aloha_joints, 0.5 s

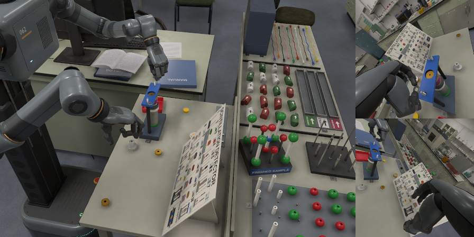R joints 17 50 6 116 69 -90 -11, 544 -313 320, 1 0 -100, 77 64 0, 59, tips 16 9 124, 27 84 125, 6 84 125, -13 41 66. L joints 22 44 -23 122 55 -76 1, 535 137 238, 0 -1 -100, -68 73 -1, 5, tips 17 -30 108, 25 -58 109, 6 -45 65, -13 -42 58. Torso joints 752. Base. Camera 814 -923 958, -13 74 -66, 98 18 2
[0.381, 0.770, -0.402, 2.121, 0.953, -1.333, 0.020, 0.05, 0.017, -0.030, 0.108, 0.025, -0.058, 0.109, 0.006, -0.045, 0.065, -0.013, -0.042, 0.058, 0.305, 0.865, 0.100, 2.027, 1.207, -1.571, -0.198, 0.61, 0.016, 0.009, 0.124, 0.027, 0.084, 0.125, 0.006, 0.084, 0.125, -0.013, 0.041, 0.066, 0.752, 0.000, 0.000, 0.000]

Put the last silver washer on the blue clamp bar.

[0.364, 0.763, -0.417, 2.114, 0.923, -1.311, 0.026, 0.00, 0.018, -0.034, 0.106, 0.025, -0.055, 0.107, 0.006, -0.045, 0.065, -0.013, -0.041, 0.059, 0.306, 0.865, 0.100, 2.026, 1.207, -1.570, -0.198, 0.61, 0.016, 0.008, 0.124, 0.027, 0.084, 0.125, 0.006, 0.084, 0.125, -0.013, 0.040, 0.066, 0.752, 0.000, 0.000, 0.000]
